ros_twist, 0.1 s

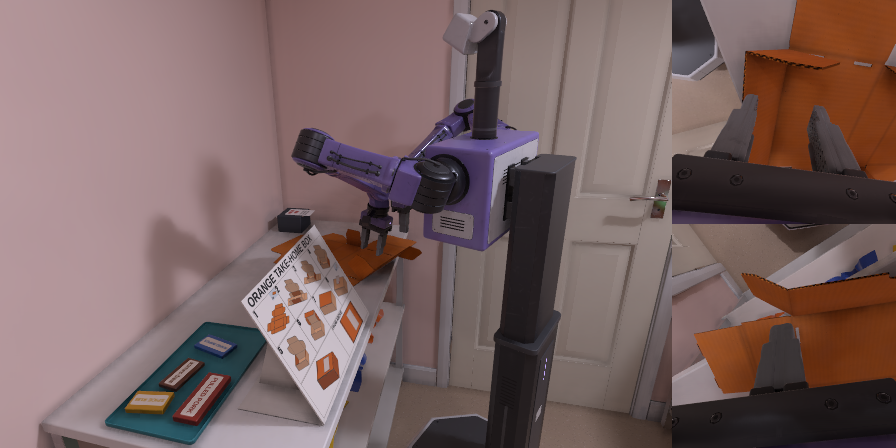R 379 -145 113, 0 0 -100, -7 100 0, 0. L 376 54 109, 17 1 -98, 98 4 17, 50. Base. Camera -402 1103 671, 62 -70 -34, -76 -65 -4

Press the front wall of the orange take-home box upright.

right_twist: {linear: {x: 0.000, y: 0.000, z: 0.000}, angular: {x: 0.00, y: 0.00, z: 0.00}}
right_gripper: {position: 0.000}
left_twist: {linear: {x: -0.042, y: -0.008, z: -0.014}, angular: {x: 0.00, y: -0.43, z: 0.00}}
left_gripper: {position: 0.040}
cmd_vel: {linear: {x: 0.000, y: 0.000}, angular: {z: 0.00}}
